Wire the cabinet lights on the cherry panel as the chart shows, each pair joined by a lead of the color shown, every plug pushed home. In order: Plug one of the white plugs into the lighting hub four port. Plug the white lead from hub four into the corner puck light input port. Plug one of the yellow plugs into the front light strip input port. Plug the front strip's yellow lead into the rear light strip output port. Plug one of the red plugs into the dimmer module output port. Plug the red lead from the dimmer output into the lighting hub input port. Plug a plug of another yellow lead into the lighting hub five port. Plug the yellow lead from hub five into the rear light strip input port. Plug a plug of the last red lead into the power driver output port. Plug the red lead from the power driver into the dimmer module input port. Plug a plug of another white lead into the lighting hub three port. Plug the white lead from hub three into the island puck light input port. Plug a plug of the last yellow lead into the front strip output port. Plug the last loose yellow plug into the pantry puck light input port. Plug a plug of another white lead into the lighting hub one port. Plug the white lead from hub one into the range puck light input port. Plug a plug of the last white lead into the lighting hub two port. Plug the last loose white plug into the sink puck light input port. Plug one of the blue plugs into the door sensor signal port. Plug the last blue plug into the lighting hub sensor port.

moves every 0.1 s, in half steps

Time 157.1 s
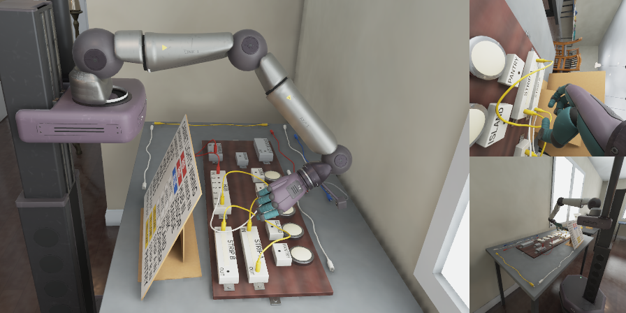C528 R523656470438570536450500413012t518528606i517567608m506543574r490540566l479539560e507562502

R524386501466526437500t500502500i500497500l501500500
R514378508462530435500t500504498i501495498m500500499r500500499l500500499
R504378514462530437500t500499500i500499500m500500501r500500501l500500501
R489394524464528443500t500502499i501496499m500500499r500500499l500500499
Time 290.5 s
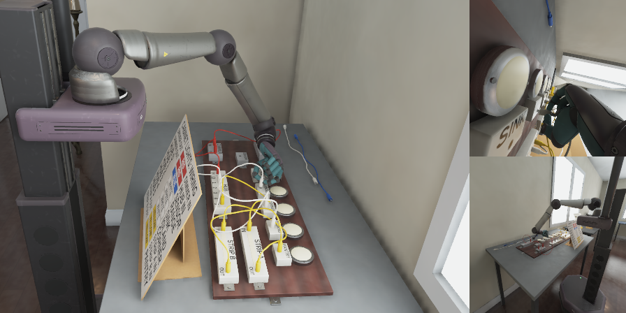C528 R527669526448550431578496437000t517536606i518557608m507545563r490543557l478541551e489571545

hold
hold
hold
R494508498
R494512498
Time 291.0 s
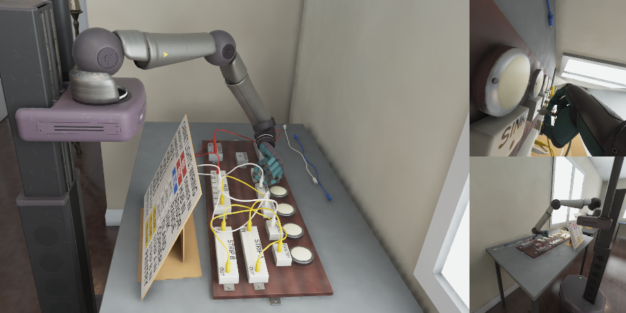C528 R527670526448550431578496437000t517536606i518557608m507545563r490543556l478541551e489571545

R494516498
R496518500
R496518500
hold
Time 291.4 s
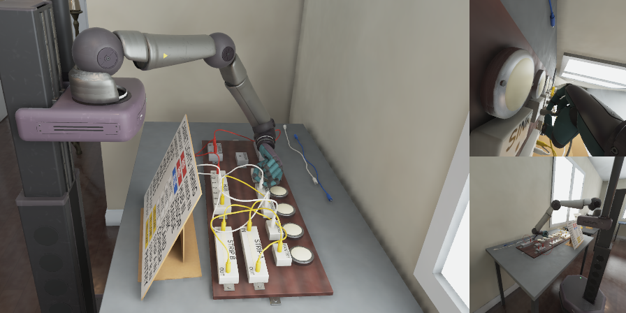C528 R527671526448550431578496437000t515536606i518557609m507545563r490543556l478541551e489573545

R496510500
hold
hold
R498504500t505517490i504482488
R498500498t502506497i502493496
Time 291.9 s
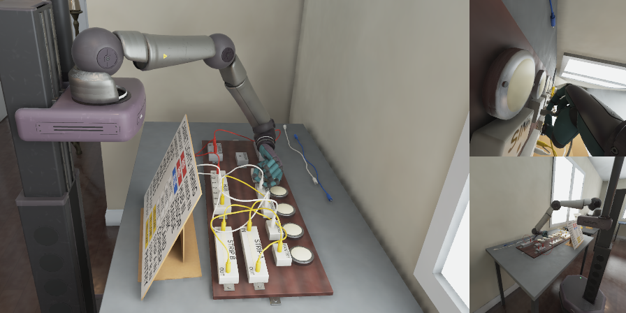C528 R527671526448550431578496437000t515536606i518557609m507545563r490543556l478541551e489573545

R500498498t500499500i500501500
R500498500500500500500t500496501i499503500
R510488512t500495501i499505500
R523476529t501490500i498510499m500499505r500498503l500499501
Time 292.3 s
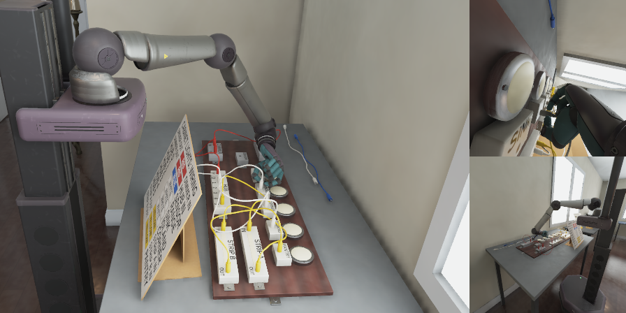C528 R528671527448550431578496437006t515532607i518561609m507545563r490543556l478541551e489573545

R541460551t502494501i499508499m500500506r500499503l501498505
R552452565502500498500t502497500i500504499m500500506r500498506l501499504
R552448567510494492500m499500506r500499503
R543446559518488482500r500500502l500500502e490452518
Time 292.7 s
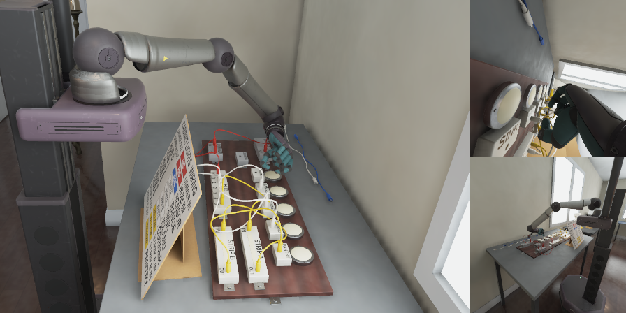C528 R536664537450553432579496438013t517527607i518567608m506544572r490541561l479540555e488576546

R535436557531480473500m500499503r500500502
R526422561541474465500t501502500m500500502r500499505l500499504
R518404568551470463500t500504499i500496499m500500501r500499503l501499503
R506390574559470461500t500503500i500497500r500499502e454300491
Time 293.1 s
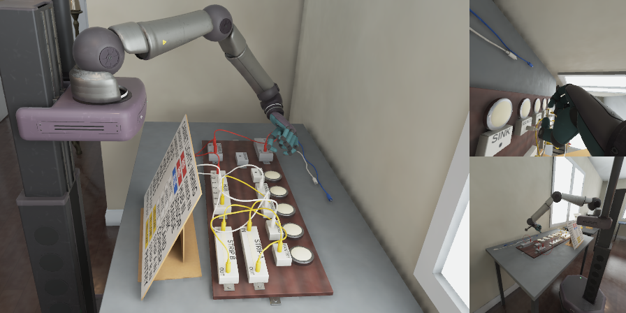C528 R542652548471575441586493449010t517530606i518565607m506544574r490540565l479539559e485555548

R492380576567468466500t500505498i500495498m500500499r500500499l501500500e441298477
R476380575569470470500t500499500i500500501m500500501r500500501l500500501
R460392567567472476500t501503499i501496499m500500499r500500499l500500499
R449416557560476484500t500498501i500501501m500500501r500500501l500500501
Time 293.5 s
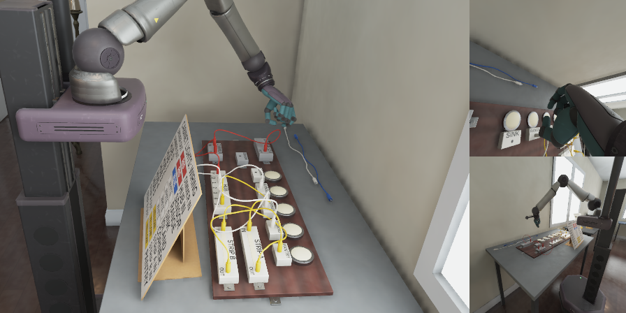C528 R539635561493595470592494462006t518532606i518562607m506543573r490540565l479539559e475523543

R443450541550480489500
R443482527540484493500
R458498513526490497500
hold
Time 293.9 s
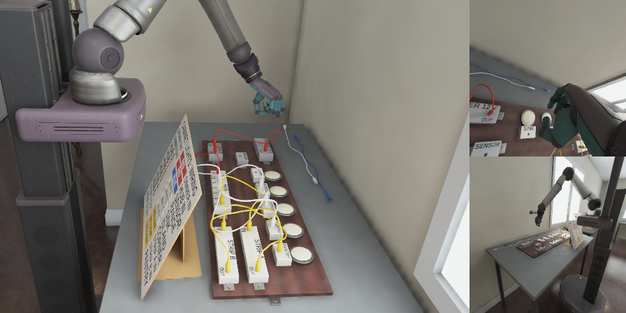C528 R532631567499600490595498469009t517530606i518564608m506543574r490540566l479539560e468510538

hold
hold
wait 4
R498496496
hold
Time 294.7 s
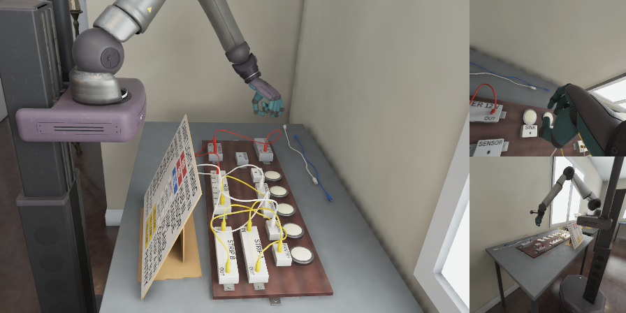C528 R531631567499600492595498469009t517530606i518564608m506543574r490540566l479539560e467509538

hold
hold
B500501500
B500507500
B501518500
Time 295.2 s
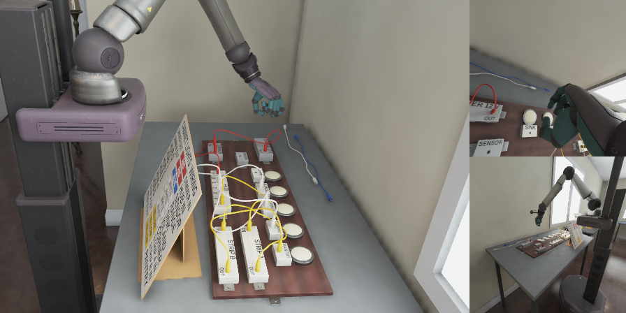C528 R531631567499600492595499469009t517530606i518564608m506543574r490540566l479539560e467509539

B502530500
B503541500
B503549500
B503554500
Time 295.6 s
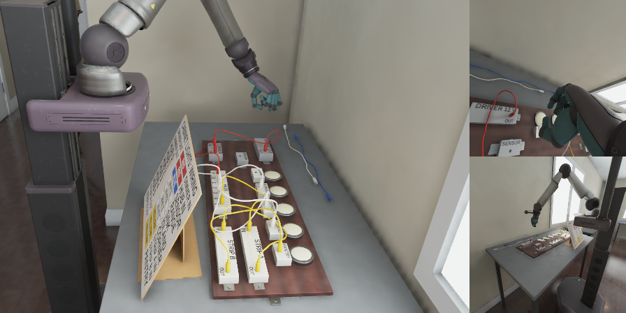C528 R530631584499600492595499469009t517530606i518564608m506543574r490540566l479539560e466509555

B503555500
B503554500
B502550500
B502544500
